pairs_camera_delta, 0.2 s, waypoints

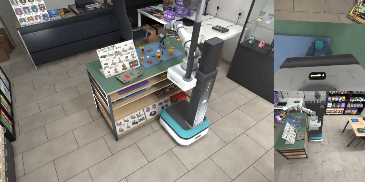R 330 -683 2440, -19 52 83, 77 -44 45, 30. Base. Camera 1120, -4 -76 -65

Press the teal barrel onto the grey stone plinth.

position x=+0 y=+0 z=+0 grip=-30 | base forward=+0 left=+0 turn_left=+0.0
